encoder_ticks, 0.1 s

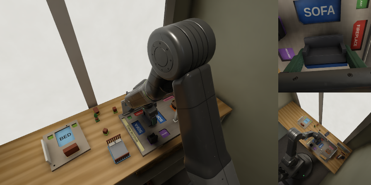R joints -1 42 99 -13 40 -76, 511 -88 58, 0 -14 -99, 100 -5 0, 80. Torso joints 445. Base. Camera 123 221 731, 60 -38 -70, -55 -84 -2
2036,2522,3173,1902,2508,1178,80,445,0,0,2048

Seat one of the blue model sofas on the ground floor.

2037,2524,3173,1902,2505,1178,72,445,0,0,2048
